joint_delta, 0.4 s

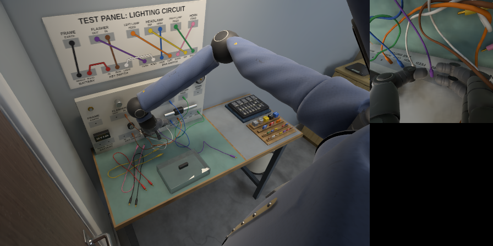R joints 90 17 -122 90 -78 -35 92, 878 -180 71, 47 -43 -77, 29 90 -33, 17, tips 0 -19 158, 15 19 160, -15 21 161. Torso joints 867. Base. Camera 110 247 912, 57 -47 -68, -62 -79 3

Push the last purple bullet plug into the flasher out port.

R524491498531474548524498t500500500i500500500m500498500 T507
